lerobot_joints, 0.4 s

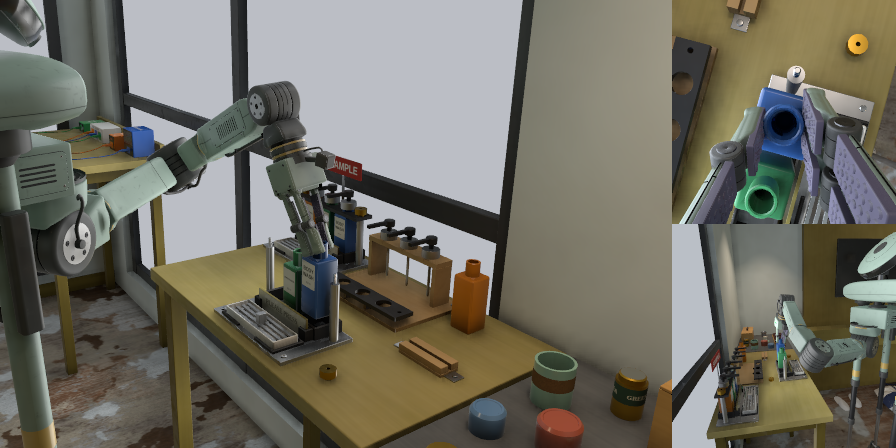R joints -22 95 58 118 74 91 -11, 531 -318 166, 0 -42 -91, -100 0 0, 24. Torso joints 563. Camera -271 -987 545, 75 59 -32, 62 -78 2
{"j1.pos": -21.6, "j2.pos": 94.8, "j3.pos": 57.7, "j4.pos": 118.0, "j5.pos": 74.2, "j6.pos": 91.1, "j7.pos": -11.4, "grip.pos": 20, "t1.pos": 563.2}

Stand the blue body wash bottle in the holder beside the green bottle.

{"j1.pos": -22.2, "j2.pos": 93.9, "j3.pos": 58.7, "j4.pos": 119.4, "j5.pos": 75.5, "j6.pos": 90.2, "j7.pos": -11.4, "grip.pos": 12, "t1.pos": 563.2}
